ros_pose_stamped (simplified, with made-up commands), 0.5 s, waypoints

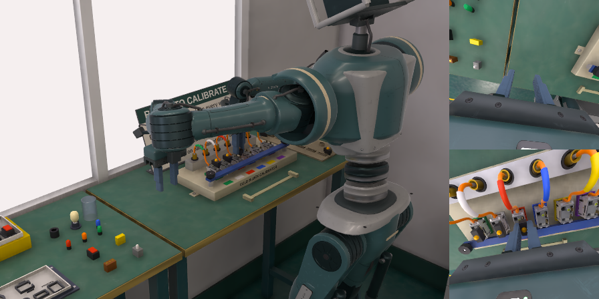R 439 -6 84, 1 0 -100, 0 -100 0, 14. L 365 358 126, 0 0 -100, 2 -100 0, 40. Base. Camera -692 1211 849, 64 -65 -42, -71 -70 0
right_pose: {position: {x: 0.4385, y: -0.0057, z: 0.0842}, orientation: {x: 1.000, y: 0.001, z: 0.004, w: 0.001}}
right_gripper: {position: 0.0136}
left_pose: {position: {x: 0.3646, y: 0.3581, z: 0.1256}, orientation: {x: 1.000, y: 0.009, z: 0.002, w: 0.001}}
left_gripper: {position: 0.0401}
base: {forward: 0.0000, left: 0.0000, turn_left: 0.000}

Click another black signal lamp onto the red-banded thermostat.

right_pose: {position: {x: 0.4392, y: -0.0056, z: 0.0786}, orientation: {x: 1.000, y: -0.003, z: 0.000, w: 0.000}}
right_gripper: {position: 0.0000}
left_pose: {position: {x: 0.3645, y: 0.3581, z: 0.1259}, orientation: {x: 1.000, y: 0.009, z: 0.002, w: 0.001}}
base: {forward: -0.0003, left: 0.0003, turn_left: 0.000}
